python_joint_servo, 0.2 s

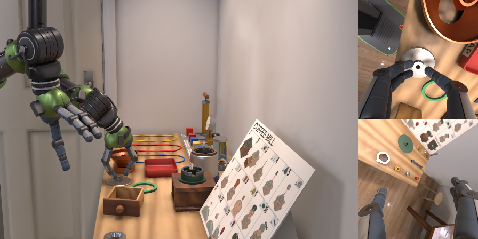R joints 24 -9 122 6 -113 9, 448 -369 254, 59 -25 -77, 64 -45 63, 126, tips 0 -75 146, 12 74 147, -12 74 147. L joints -32 -14 90 -41 -62 -101, 373 113 34, 0 0 -100, 85 53 0, 21, tips 0 21 144, 12 -17 146, -12 -17 147. Torso joints 808. Base. Camera 863 -1294 551, -20 95 -22, 98 21 1
right.servo_j([0.415, -0.163, 2.131, 0.113, -1.967, 0.157])
right.gripper.move(0.126)
right.move_thumb(0.000, -0.075, 0.146)
right.move_index(0.012, 0.074, 0.147)
right.move_middle(-0.012, 0.074, 0.147)
left.servo_j([-0.557, -0.236, 1.564, -0.707, -1.090, -1.769])
left.gripper.move(0.021)
left.move_thumb(0.000, 0.021, 0.144)
left.move_index(0.012, -0.017, 0.146)
left.move_middle(-0.012, -0.017, 0.147)
torso.move(0.808)
base.move(0.000, 0.000, 0.000)

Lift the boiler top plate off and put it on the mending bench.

right.servo_j([0.415, -0.164, 2.132, 0.113, -1.967, 0.157])
left.servo_j([-0.557, -0.278, 1.775, -0.661, -1.222, -1.885])
left.gripper.move(0.057)
left.move_thumb(0.000, 0.042, 0.145)
left.move_index(0.012, -0.039, 0.146)
left.move_middle(-0.012, -0.040, 0.147)
